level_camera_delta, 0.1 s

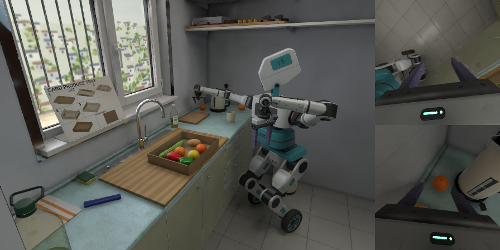R 113 654 2287, 14 72 68, 98 0 -21, 92. L 399 588 1149, 0 100 0, -89 0 -46, 89. Base. Camera 761, -1 37 93, 100 3 0

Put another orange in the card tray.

R507515509500502500500 B500500500
